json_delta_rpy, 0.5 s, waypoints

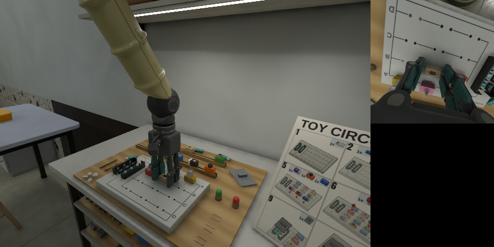R 685 -481 855, 0 0 -100, 46 89 0, 46. Camera 197 -602 1213, 93 12 -35, 13 -99 1

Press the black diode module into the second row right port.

{"arm": {"position": {"x": 0.2, "y": -0.4, "z": 15.6}, "rotation": {"roll": -0.2, "pitch": -0.1, "yaw": 0.6}}}
